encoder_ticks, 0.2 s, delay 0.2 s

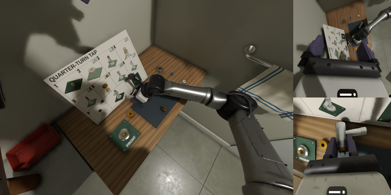R joints 69 26 -81 102 -106 57 11, 510 34 53, 13 58 -81, 90 -42 -15, 28. L joints 98 26 -40 93 -95 100 -4, 530 104 518, 48 -54 -70, -87 -42 -27, 94. Torso joints 265. Base. Head -4 62. Camera 224 -5 576, 47 -4 -88, -8 -100 0
2832,2343,1130,3209,837,2702,2174,28,3165,2342,1591,3105,963,3180,2006,94,265,0,0,2048,1998,2748

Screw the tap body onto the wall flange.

2849,2316,1174,3235,957,2807,2456,0,3165,2342,1591,3104,962,3180,2005,94,265,0,0,2048,2000,2748
